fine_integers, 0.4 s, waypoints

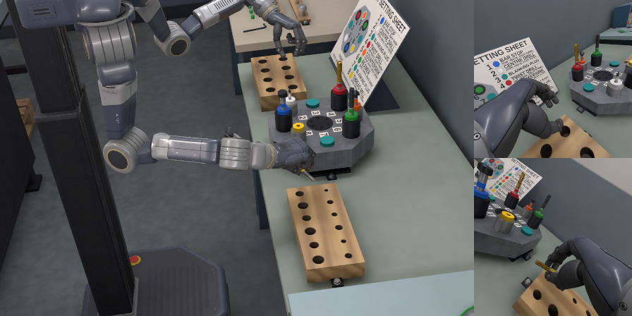R 485 -237 895, 35 24 -90, 85 33 42, 5, tips 15 37 125, 24 56 126, 6 58 125, -10 43 56, -22 42 51. L 541 289 952, -1 -48 -88, -90 39 -21, 30, tips 15 -25 124, 24 -69 125, 6 -69 125, -10 -40 66, -22 -39 60. Base. Camera 302 -1462 1820, 2 81 -58, 99 -8 -9
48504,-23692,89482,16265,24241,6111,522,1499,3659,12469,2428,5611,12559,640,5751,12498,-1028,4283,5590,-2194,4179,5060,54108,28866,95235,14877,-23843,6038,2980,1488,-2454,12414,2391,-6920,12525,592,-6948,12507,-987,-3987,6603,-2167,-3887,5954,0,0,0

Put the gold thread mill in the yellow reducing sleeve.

49085,-19109,93474,19669,23918,10850,0,1662,4557,12219,2344,5211,12481,611,5361,12321,-1065,4234,5563,-2151,4179,5050,54105,28874,95234,14875,-23839,6046,2977,1468,-2385,12434,2382,-6991,12532,587,-6965,12532,-995,-3986,6564,-2147,-3879,5952,11,2,2
